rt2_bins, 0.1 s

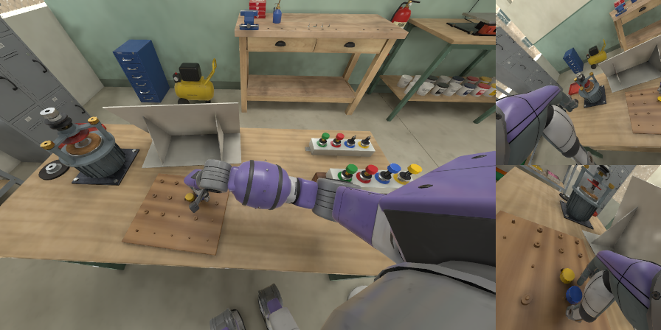R 461 13 34, 0 0 -100, 88 47 0, 26, tips 15 18 125, 15 75 125, 7 44 74, -10 40 66. L 339 382 429, 0 0 -100, -100 0 0, 96, tips 15 12 123, 21 -106 124, 4 -106 125, -12 -107 122. Base. Head -24 53. Camera 146 -30 566, 55 -25 -80, -41 -91 0

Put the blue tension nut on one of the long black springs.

0 128 128 128 128 128 128 186 128 128 128 128 128 128 128 128 128 128 128 128 128 128 128 128 128 128 0 128 128 128 128 128 128 128 128 128 128 128 128 128 128 128 128 128
